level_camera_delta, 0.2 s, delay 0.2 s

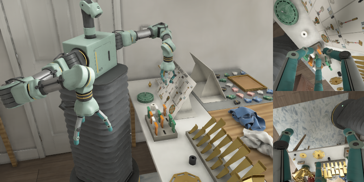R -205 597 761, 0 100 0, 47 0 88, 142, tips 0 -82 147, 71 41 147, -71 41 147. L 187 716 1409, 1 100 1, 98 -1 20, 31, tips 0 23 147, 21 -12 147, -20 -11 147. Base. Camera 969, -1 49 87, 100 3 0

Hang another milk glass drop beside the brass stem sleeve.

R500500500500500500500i500500500 L452549412499500500499t500500500i501500500m500500500 B500500500
